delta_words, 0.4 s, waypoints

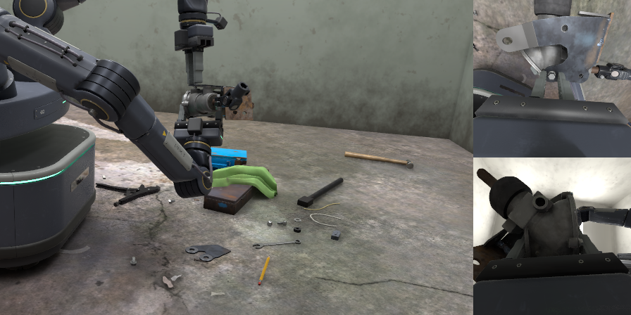R -65 218 1211, 0 -74 67, -97 16 17, 77. L -87 166 1205, 11 97 -22, 56 -24 -80, 21. Camera 612, 3 28 96, 100 -9 0

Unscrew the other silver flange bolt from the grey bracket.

R up 5 away 1 tipright 2 close 10 L down 1 tipaway 0 close 21
